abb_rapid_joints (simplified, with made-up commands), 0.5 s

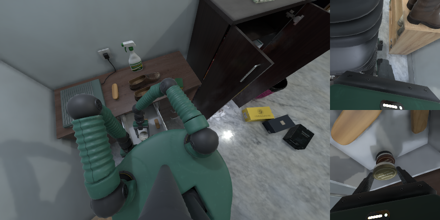R joints 6 90 44 87 -37 48 -114, 309 54 103, -54 21 -82, -38 -93 1, 78. L joints -13 58 2 137 -8 14 7, 164 172 163, -48 13 -87, 26 97 0, 0. Torso joints 641. Camera 86 -27 1028, 34 -18 -92, -47 -88 0
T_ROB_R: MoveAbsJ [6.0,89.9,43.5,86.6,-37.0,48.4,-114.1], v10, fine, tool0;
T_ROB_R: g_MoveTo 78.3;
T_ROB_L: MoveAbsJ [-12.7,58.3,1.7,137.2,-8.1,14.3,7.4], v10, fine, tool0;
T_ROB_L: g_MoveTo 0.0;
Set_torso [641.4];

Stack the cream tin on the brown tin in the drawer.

T_ROB_R: MoveAbsJ [4.4,91.3,43.7,84.3,-36.9,48.1,-113.9], v30, fine, tool0;
T_ROB_R: g_MoveTo 68.3;
T_ROB_L: MoveAbsJ [-12.7,58.4,1.7,137.2,-8.1,14.4,7.4], v10, fine, tool0;
T_ROB_L: g_MoveTo 0.2;
